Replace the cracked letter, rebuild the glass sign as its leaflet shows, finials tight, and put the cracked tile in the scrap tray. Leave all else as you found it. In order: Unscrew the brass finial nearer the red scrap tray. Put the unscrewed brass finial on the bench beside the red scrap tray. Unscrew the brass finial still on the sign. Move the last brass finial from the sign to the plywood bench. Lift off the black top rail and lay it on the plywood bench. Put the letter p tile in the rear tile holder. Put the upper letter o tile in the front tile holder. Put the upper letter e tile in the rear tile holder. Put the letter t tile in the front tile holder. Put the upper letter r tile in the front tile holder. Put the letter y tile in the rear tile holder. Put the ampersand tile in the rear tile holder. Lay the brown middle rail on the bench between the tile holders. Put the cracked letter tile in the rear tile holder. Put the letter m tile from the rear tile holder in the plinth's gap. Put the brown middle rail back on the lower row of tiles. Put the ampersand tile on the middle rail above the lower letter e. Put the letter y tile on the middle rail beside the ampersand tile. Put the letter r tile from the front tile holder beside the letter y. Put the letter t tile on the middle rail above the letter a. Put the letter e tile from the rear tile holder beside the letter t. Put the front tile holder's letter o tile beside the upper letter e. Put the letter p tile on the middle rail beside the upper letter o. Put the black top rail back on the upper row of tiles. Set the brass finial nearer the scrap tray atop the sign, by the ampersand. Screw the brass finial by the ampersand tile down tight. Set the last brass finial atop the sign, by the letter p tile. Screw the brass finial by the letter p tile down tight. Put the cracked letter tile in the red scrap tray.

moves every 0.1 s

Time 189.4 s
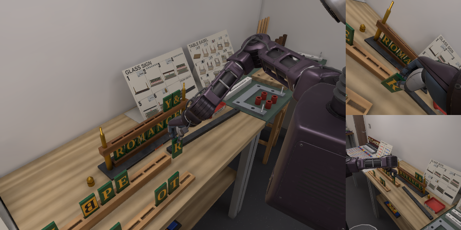C536 R503647414501600501426500568004t513530604i520547605m505546606r492535547l482534543e567571436

R517523457
R513518466
R509514476
R505508486499500499500
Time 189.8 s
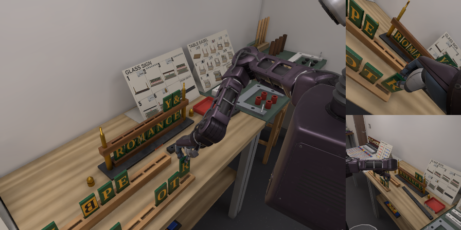C536 R509655400501600501426500568004t513530604i520547605m505546606r492535547l482534543e561580433

R502503493
hold
hold
hold
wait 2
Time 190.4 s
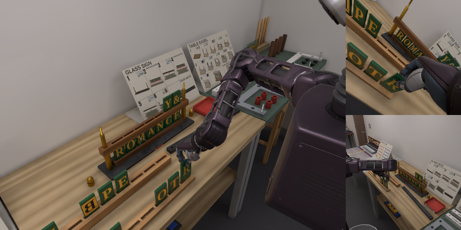C536 R510656398502600500426502568004t513530604i520547605m505546606r492535547l482534543e560581433

R499500500
hold
hold
hold
